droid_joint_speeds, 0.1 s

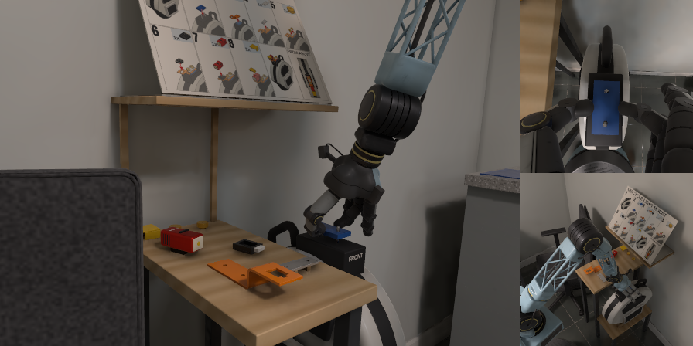R joints 24 38 10 125 30 -12 56, 679 -175 821, 44 -14 -89, -25 -97 3, 36, tips 0 -31 158, 30 98 175, 0 28 160, -30 104 173. Torso joints 488. Base. Camera 308 559 1059, 60 -79 -15, -79 -61 3

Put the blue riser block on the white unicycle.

[0.03, 0.09, 0.04, -0.02, -0.04, -0.08, 0.02, 0.86, 0.000, 0.000, 0.000, 0.000, 0.000, 0.000, 0.000, 0.000, 0.000, 0.000, 0.000, 0.000, 0.000, 0.000, 0.000, 0.00]
